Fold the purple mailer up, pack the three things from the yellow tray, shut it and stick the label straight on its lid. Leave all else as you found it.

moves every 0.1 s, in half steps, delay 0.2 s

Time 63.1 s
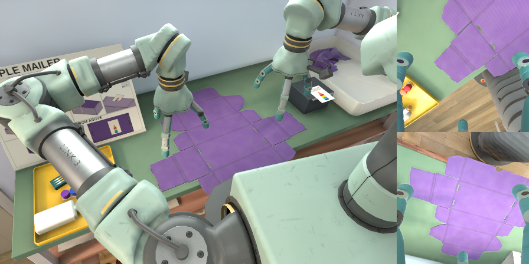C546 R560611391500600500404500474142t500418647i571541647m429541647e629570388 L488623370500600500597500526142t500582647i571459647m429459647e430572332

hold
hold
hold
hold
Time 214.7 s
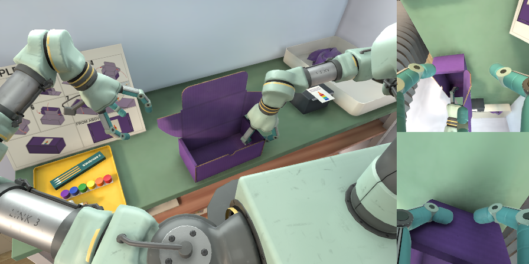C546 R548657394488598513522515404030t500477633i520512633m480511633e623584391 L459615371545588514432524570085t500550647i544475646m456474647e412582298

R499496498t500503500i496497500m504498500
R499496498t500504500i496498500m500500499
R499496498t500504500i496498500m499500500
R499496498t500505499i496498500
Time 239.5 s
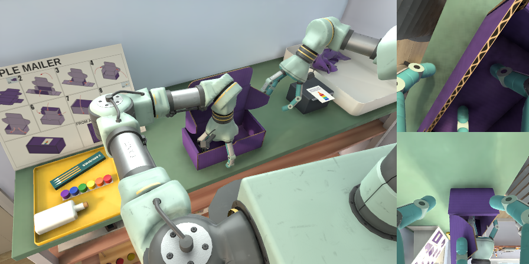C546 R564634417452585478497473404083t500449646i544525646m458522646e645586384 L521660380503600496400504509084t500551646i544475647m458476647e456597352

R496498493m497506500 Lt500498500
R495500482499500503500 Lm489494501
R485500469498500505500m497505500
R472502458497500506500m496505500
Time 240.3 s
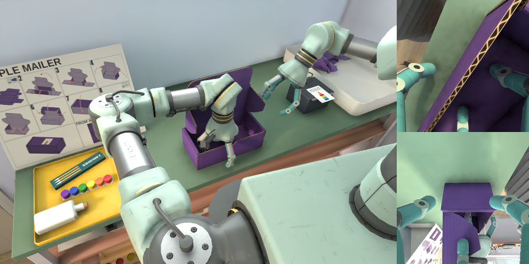C546 R559634411449583477498472404085t500449646i544525646m456526646e646588383 L521660380503600496401504509084t500551646i544475647m458475646e456597352

R437500498531500515500m497503501 Lt500498501m488493501
R437498510537500518500m497501501 Lm487493501
R440498520537500518500
R443498529539500517500m498499500
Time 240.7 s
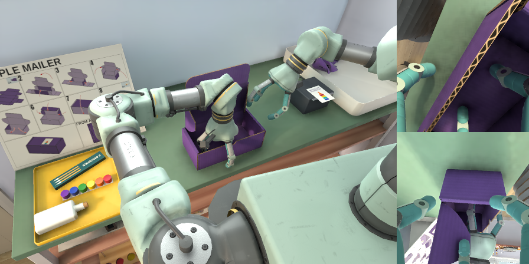C546 R550634408444582485499481402086t500449646i544525646m456529646e645590384 L521660380503600496401504510084t500550646i544475647m457475646e456597352

R450496534534500516500m499498500
R462498535525500511500m499497500 Lm486493501
R474498528513500507500m499497500
Rm499497500
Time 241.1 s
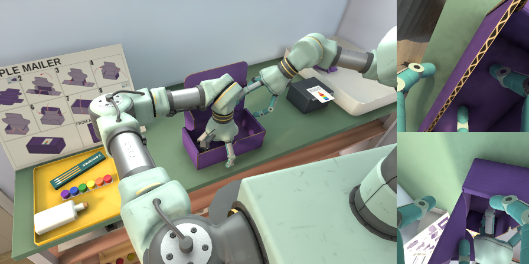C546 R541634413436577502500503400087t500449646i544525646m455529647e642593384 L521660380503600496401503510084t500550647i544475647m457475646e456597352

Rm499497500
Ri500500501m499496500
Lt500499500m485492500
hold
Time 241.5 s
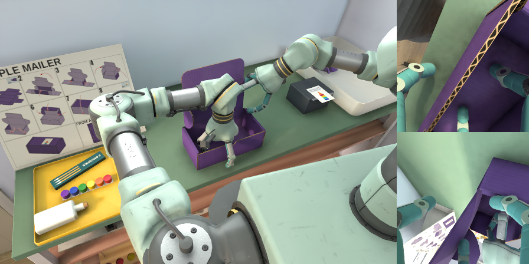C546 R538634416434575506501509400086t500449646i543525646m456527647e640594385 L521660380503600496401503510084t500550647i544475647m457475647e456597352

Ri501501500
Ri502501500m499496499
hold
Rm499496500 Lm484492501
Ri503501500
hold
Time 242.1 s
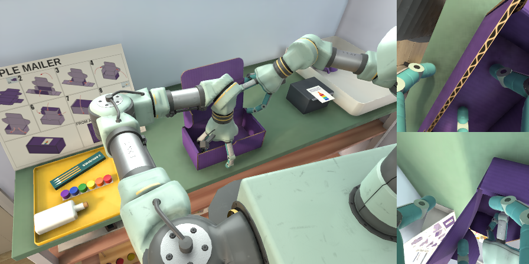C546 R537634416434575506501509400085t500449646i542525647m456526646e640594385 L521660380503600496401503510084t500550646i544475647m457475646e456597352

Rm500497500 Lt500500501
Lm484492500
Ri504502500
hold
R506500494497500499500
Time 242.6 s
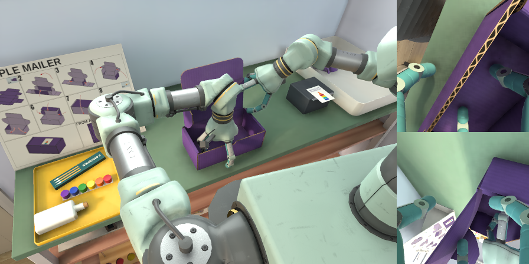C546 R537634416434575506501509400085t500449646i543525647m456525647e640594385 L521660380503600496401504510086t500550646i544475647m455474647e456597352

R522500481491500496500m501497500 Lt500499501i498501500m494497501
R545500466482500492500e530484488 Lt500494500i492504499m509505501
R567498452473502488500i504502500 Lt500489499i486508498m519510500
R574494440466502484500i502501500m501499500 Lt500485498i483509497m524513498
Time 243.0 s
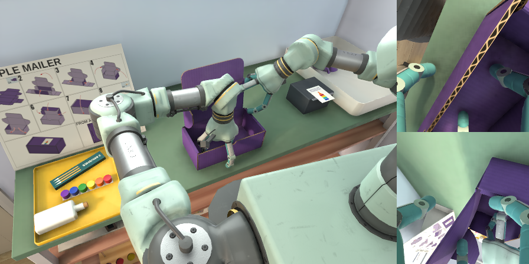C546 R539634416435576505501507400085t500449646i543525647m455524647e641594385 L521660380503600496401503510092t500550647i544475647m447470646e456596353

R569490430463500482500i499499500 Lt500489499i491505499m521513499
R554486420463498484500i498499500m500501500 Lt500495500i501499501m515510500
R540484407466498484500m500502500 Lt500489496i500500498
R530486406473500488500 Lt500498500i508496501m501501501
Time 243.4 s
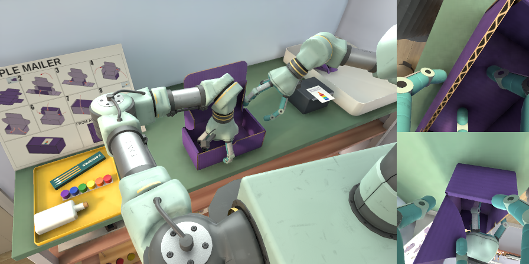C546 R550634407441580492499490400086t500449646i546527647m457523647e649590382 L521661381503600496400503509068t500545645i529483644m459476645e456597353

R521488415481500490500 Lt500503502i509495502m498499502
R513490438488500495500 Lt500508503i509495502m496497502
R505494463m499501500 Lt500509503i506497501
Lm495495502
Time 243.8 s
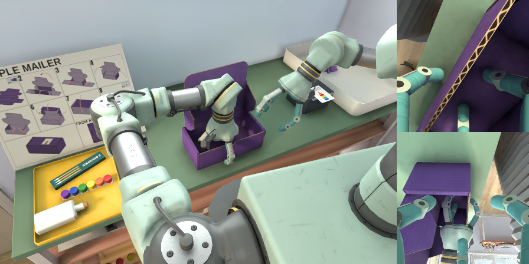C546 R557632391447582479498474403085t500449646i545526647m457524647e653588379 L521661381503600496401504510065t500540644i535480646m464480644e456597353

Lt500509502i502498500m494495502
Li502499500
hold
Li501499500
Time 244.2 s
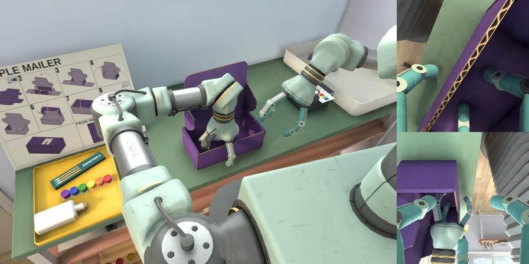C546 R558631387447582476498471404086t500449646i545526647m456525646e654588378 L521661381503600495401503510070t500540645i542476647m464481644e457597353

Lm494494502
Lt500510502
Li501500500
R496498497
hold
Lm493494502
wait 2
R504494500501504493500 L495500491
R510490501501510486500 L499478489
R519484501503518476500 L505442477
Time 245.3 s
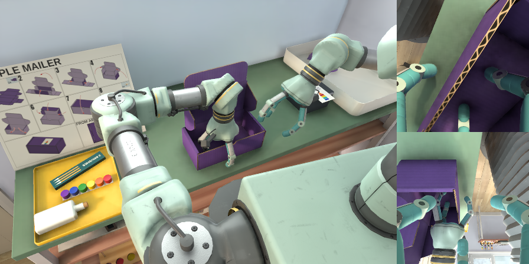C546 R557631387448582476498471404086t500449646i545526647m456525646e654588378 L521661381502600495401503510073t500542645i543476647m463480644e457597353

R523482501504524470500 L513406465499500498500
R529478498505528468500 L514378463503500501500t500501500i501499500
R530476497504528466500 L507372464504500503500
R530476500503530464500 L486382458504498503500
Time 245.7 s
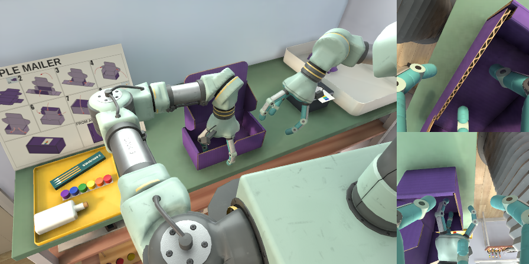C546 R561629388457588482485473405086t500449646i545526647m456525646e653582379 L522651377503600493401504510083t500550647i543476647m457475646e456589353

R529478502503528464500 L464398442504500503500
R526480502503528464500 L439422424
R527480499504528466500 L424442412503500501500
R540478494506528465500 L413458409503500501500
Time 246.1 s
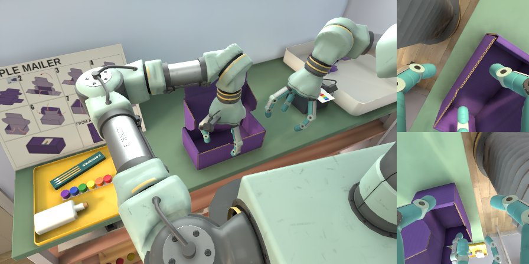C546 R567626389473596490464480409086t500449646i545526647m456525646e650574380 L520633370501600496400502509084t500550646i543475647m457475646e450577350

R553476489508526466500e492446493 L406464413504498503500
R558476484510522469500 L402468417504500503500
R551480485509516475500 L401472425504500503500
R534486488507510484500 L411476435
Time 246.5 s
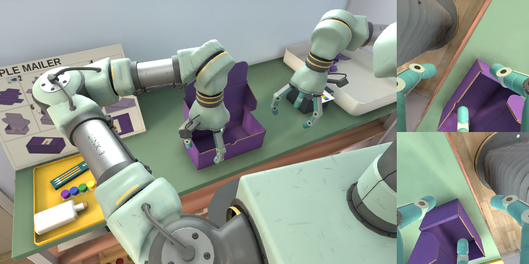C546 R574623388491600496448492415086t500449646i545526647m456525646e649566379 L505625356501600498400501509084t500550646i543475647m457475646e436574337

L428482448501500502500
R505498497501502497500 L455488468
hold
hold
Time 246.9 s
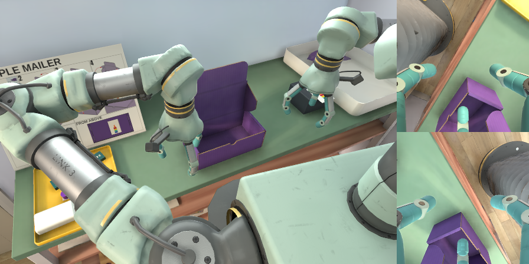C546 R580621386500600500442500418086t500449646i545526647m456525646e650563378 L492622346500600500400500509084t500550646i543475647m457475646e426572325

hold
hold
hold
hold
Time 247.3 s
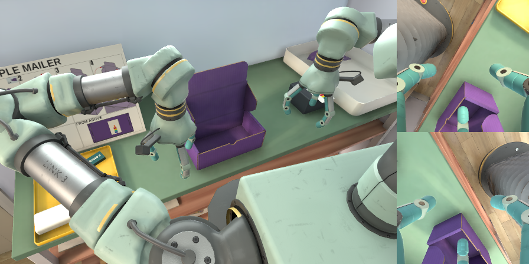C546 R580621387500600500442500418086t500449646i545526647m456525646e649563378 L489621345500600500400500509084t500550646i543475647m457475646e424572322

hold
R501496497
R503496496
hold
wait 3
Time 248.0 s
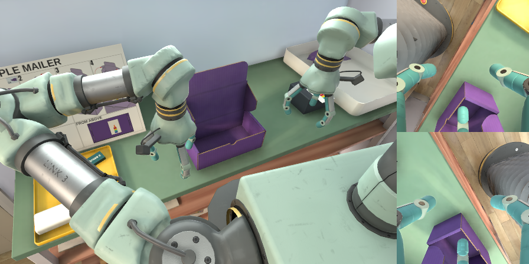C546 R580621386500600500442500418086t500449646i545526647m456525646e650563378 L489621345500600500400500509084t500550646i543475647m457475646e424572322

Lt500502501i502499501m498499501
Lt500510502i508495502m491495502
Lt500520502i518490502m484491502
Lt500525500i519489500m477487500
Li518489498m484491499
Lt500510499i512493498m488493498
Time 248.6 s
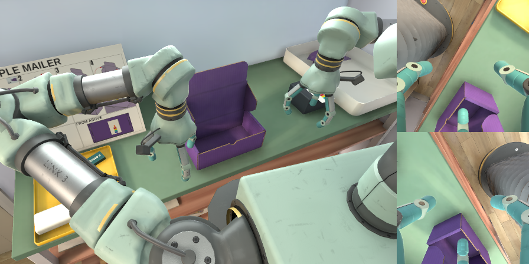C546 R580621386500600500442500418086t500449646i545526647m456525646e650563378 L489621345500600500400500509105t500561649i552470649m448470649e424572322

Lt500505499
Lt500505499m497498499
Lt500503499
Rt500498501i501500501m499501501 Lt500500499
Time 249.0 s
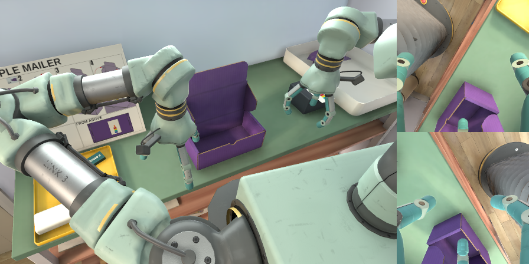C546 R580621386500600500442500418086t500449646i545526647m456525646e650563378 L489621345500600500400500509142t500580648i571459647m429459647e424572322

Rt500491502i507504502m492505502
Rt500479502i513507502m483510502 Lt500499500
Rt500475500i521512500m481511500
Ri516509499m482510498
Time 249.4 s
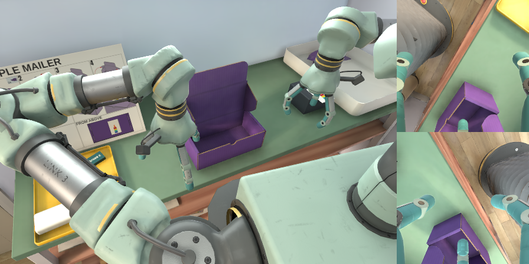C546 R580621386500600500442500418097t500443648i549528648m451528648e650563378 L489621345500600500400500509142t500582646i571459647m429459647e424572322

Rt500491499i513508498m488507498
Rt500495499
Rt500496499
Rt500497499
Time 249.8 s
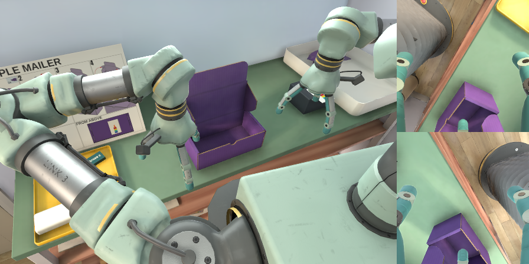C546 R580621386500600500442500418142t500420648i569540647m430541647e650563378 L489621345500600500400500509142t500582647i571459647m429459647e424572322

Rt500500499 B497499500
Rt500501500 B490498500
B484497500
B486498500
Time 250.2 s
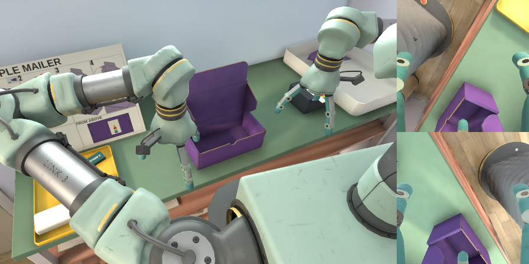C546 R580621386500600500442500418142t500418646i571541647m429541647e650563377 L489622344500600499400500509142t500582647i571459647m429459647e425572321

hold
hold
hold
R496500505t500505500i495497500m505497500 L475506500500492500500t500495500i495503500m504502500 B500500500
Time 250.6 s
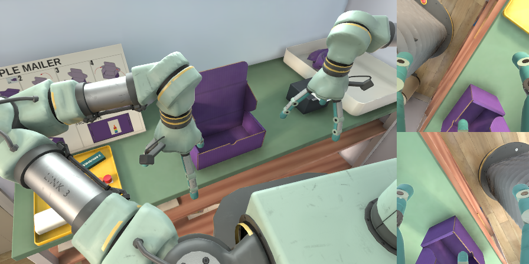C546 R583620380500600500442500418142t500418647i571541647m429541647e652563373 L492621338499600500400499509142t500582647i571459647m429459647e426572318

Rt500512500i489494500m511494500 L456506486500482500500t500488500i489506500m510506500
R505492488t500512500 L425510473503470501500t500488500m510506500
Rt500509500i492495499m509495499 L404516471500460500500t500491499i492505499m509505499
Rt500506499i498498499m503498499 L385524474500456500500t500495499i497502499m503502499
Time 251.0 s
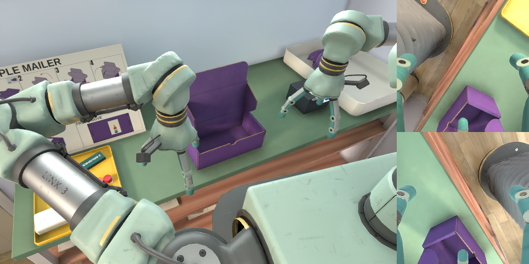C546 R582621382500600499442500418130t500427647i563536648m437537647e652563373 L487622339500600499400500504130t500573647i563463647m436463647e422573311

Rt500505500i497498500m503498500 L380526477500452500500t500495500i497502500m503502500
Rt500504500i496498500m503498500 L378526478500452500500t500498501i499501500
Rt500497501i494497501m506496501 L381524475501452502500t500502501i493504501m507504501
Rt500499500i498499500m502498500 L383524474499454503500t500501500i497502500m503501500
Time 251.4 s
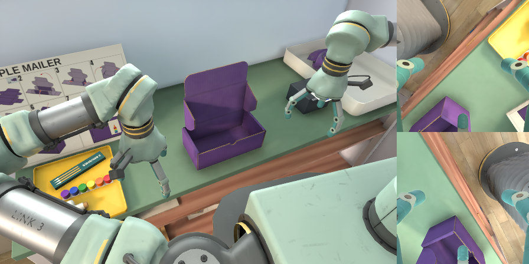C546 R582621381500600500442500418117t500435647i558533647m442533646e652563373 L471626336500600500402500482117t500566646i558466647m442467647e415577295

Rt500503500i497498500m504498500 L384524473499454503500t500493500i496502500m503502500
Ri497498499 L383524474500454500500t500496499i497502499m503502499
Rt500508500m504498500 L383524474500452500500t500493500i497502500
Rt500503500i496498500m504498500 L381524475501452502500i496502500m504502500
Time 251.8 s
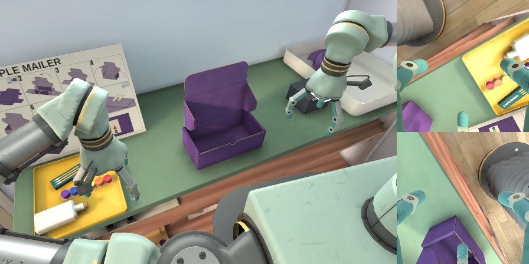C546 R582621381500600500442500418109t500436647i554531647m447530647e652563373 L451630332500600500410500456109t500564647i553469647m447469647e411581275

Rt500506500i495497500m504498500 L383524474499452503500t500494500i495503500m505503500
Rt500507500m504498500 L383524474499454503500t500493500
Rt500506500i493496500m507496500 L386522476501454502500t500498500i496502500m504502500
Rt500508500i489494500m510494500 L400518480501460502500t500499500i497502500
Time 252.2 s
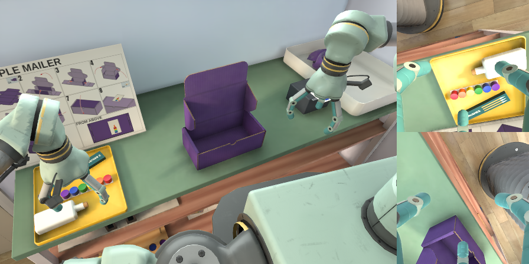C546 R582621381500600500442500418098t500442647i549528647m451528647e652563373 L431635328501600500426500433097t500557647i549472647m451472647e411583261

Rt500507500i489494500m510494500 L420514483501468502500t500499500m502501500
Rt500507500i490494500m510494500 L452508488500480500500t500498500
Rt500511500i490494500m510494500 L478502494t500499500i496502500m504502500
Rt500512500i490494500m510494500 Lt500494499i491505499m509505499
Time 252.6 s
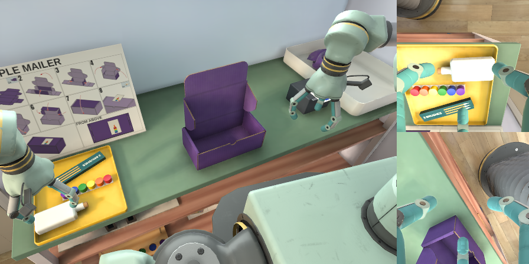C546 R582621381500600500442500418073t500453647i537522647m462522647e652563373 L412639324501600500445500416089t500553647i545474647m455474647e412584253

Rt500513500i496497500m505497500 Lt500499500i501500500m499500500
Rt500506500i496498500m504498500 Li503498500m497498500
Rt500503499i497498499m503498499
Rt500506498i491495498m509495498
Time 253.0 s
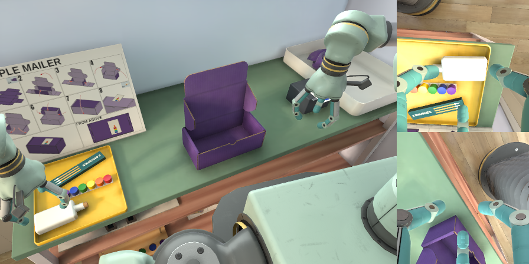C546 R582621381500600500442500418049t500467647i528516647m472516647e652563373 L411639324501600500447500415081t500550647i541476646m459476646e412584253

Rt500501500i499500500m501499500
Ri502501501 L504496500
R504498500 L507496501
hold
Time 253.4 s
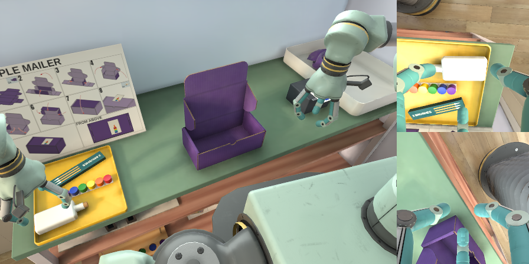C546 R582621381500600500442500418038t500471646i523513646m477513646e652563373 L411639324501600500447500415086t500551647i544475646m456474646e412584253

Rm499501500 L504496500
hold
hold
L501514497501500502500t500501500i502499500m499499500
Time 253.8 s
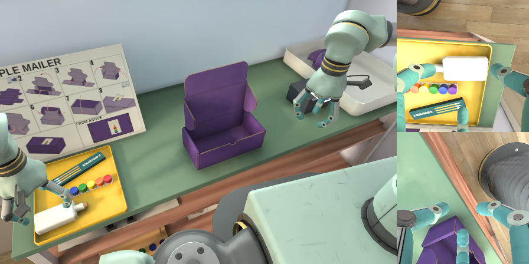C546 R582621382500600500442500418045t500469647i526515647m474515647e652563373 L411639324501600500447500415086t500551647i544475646m456474646e412584254

L502532495
L500558491499502503500
L499572489
L500574491501502502500
L500562496
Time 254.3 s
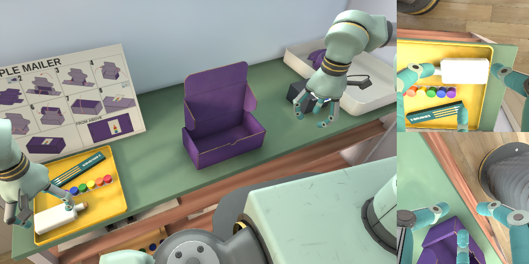C546 R582621382500600500442500418045t500469647i526515647m474515647e652563373 L411645323500600500447500415088t500552647i545474646m455474646e412585253

L501542497
L502524499
L503514498
L502510499
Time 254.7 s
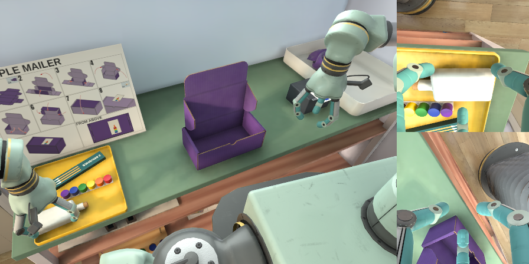C546 R582621382500600500442500418045t500469647i526515647m474515647e652563373 L410656323499600500446500416088t500552647i545474646m455474646e412586253

L502506499
L502502499
hold
Lt500496500i496502500m504503500
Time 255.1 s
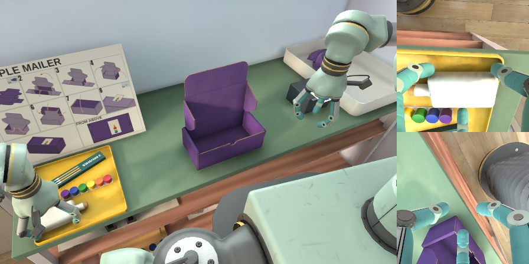C546 R582621382500600500442500418045t500469647i526515647m474515647e652563373 L410658323499600500446500416088t500552647i545474646m455474646e412586253

Lt500494500i494503500m505503500
L502496499t500496500i494503500m505503500
Lt500497500i498502500
Lt500495500i496503500m504503500
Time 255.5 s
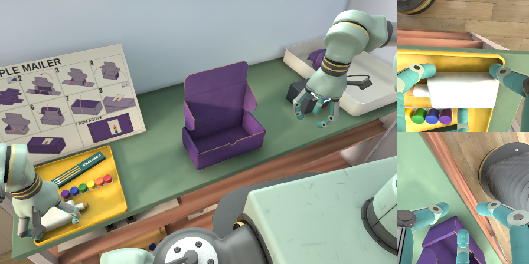C546 R582621382500600500442500418045t500469647i526515647m474515647e652563373 L410658323499600500446500416080t500548647i542476646m459476646e412586253

Lm500501500
Lt500499500i499500500m501501500
Lt500496499i495503499m506504499
Lt500491498i489506498m512507498
Lt500488498i486508497m516509497
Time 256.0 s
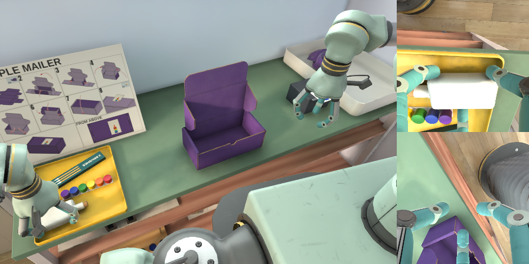C546 R582621382500600500442500418045t500469647i526515647m474515647e652563373 L410658323499600500446500416075t500545647i539478646m460477646e412586253

hold
L502496499t500488497i486506497m517511496
hold
Lt500489498
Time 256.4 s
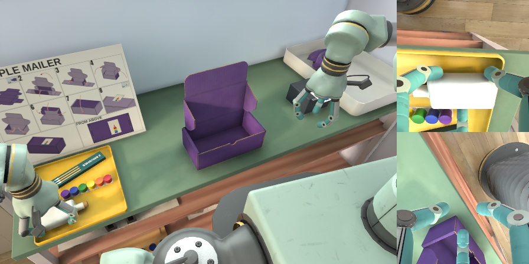C546 R582621382500600500442500418045t500469647i526515647m474515647e652563373 L410658323499600500446500416069t500542646i536481646m461477646e412586253

hold
Li487504497
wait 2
L502474499
L504448500
L511416503
L525398504
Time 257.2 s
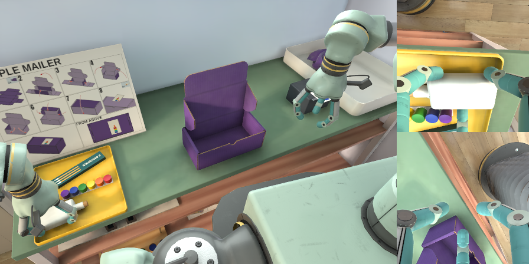C546 R582621382500600500442500418045t500469647i526515647m474515647e652563373 L410657323499600500446500416069t500542646i535481646m461477646e412586253

L554408511
L586428519500502500500i486503498m516512497
L610456526
Re498500501 L621470529i487506497m517510497e492492564
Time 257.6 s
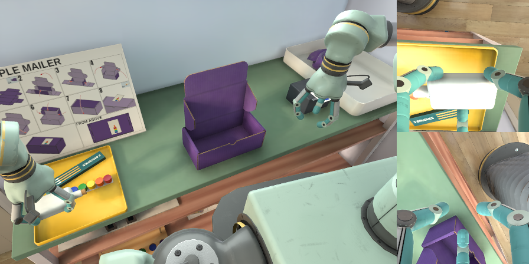C546 R582621381500600500442500418045t500469647i526515647m474515647e652563373 L415642324499600500446500416069t500542646i535481646m461477646e412585253

L624478530e496488575
L624480530500502500500
L624480530
L624480530499502498500
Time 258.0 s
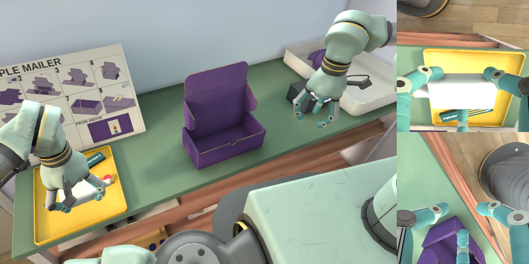C546 R582621382500600500442500418045t500469647i526515647m474515647e652563373 L437637330499600500446499416068t500541646i535482646m461477647e411583265

L624480530
L623482528499502498500
L624482530
L625484531
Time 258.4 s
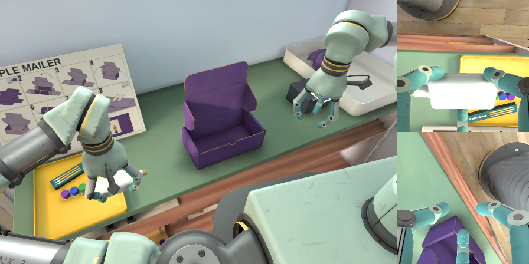C546 R583621382500600500442500418045t500469647i526515647m474515647e652563373 L455635334499600500445499417068t500541646i535482646m461477647e411582278

L622486535
L622490538502502499500e557524644
R501498497 L620494543e574558646
L619498546e589574645
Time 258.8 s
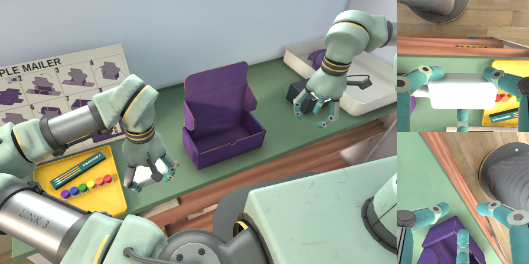C546 R583621382500600500442500418045t500469647i526515647m474515647e652563373 L475632340499600500444499417068t500541646i535482646m461477647e416582300

L617500550e597576634
L615502551499502498500e609560622
L615504551e608546607
L615504551500502500500i487504497m517511496e611536596
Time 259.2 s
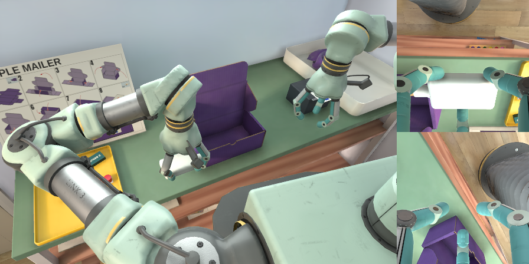C546 R583621382500600500442500418045t500469647i526515647m474515647e652563373 L495632348499600500444500417068t500541646i535482646m461477647e430591324

L616502552e612522587
L612504554e611516576
L602504565502502499500
L587502578
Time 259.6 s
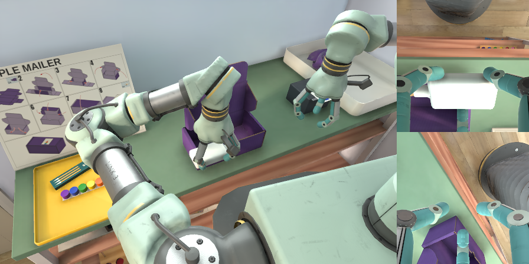C546 R583621382500600500442500418045t500469647i526515647m474515647e652563373 L516634358499600499443499418068t500541646i535482646m461477647e453599344

L553500596
L521498607
L494498601
L487496583
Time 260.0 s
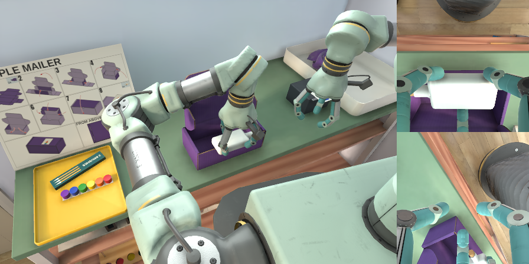C546 R583621382500600500442500418045t500469647i526515647m474515647e652563373 L528634371499600499442499418068t500541646i535482646m461477647e464598351

L489498550
hold
Li487503497
hold
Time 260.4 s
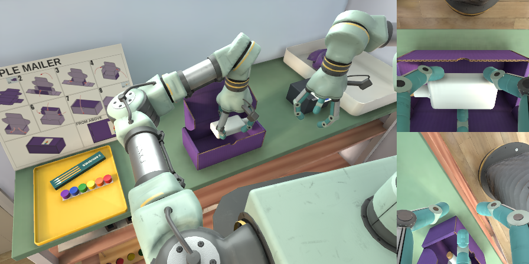C546 R583621382500600500442500418045t500469647i526515647m474515647e652563373 L526634384500600499442499418068t500541646i535482646m461477647e467595352

hold
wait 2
L498496497
L495496496
hold
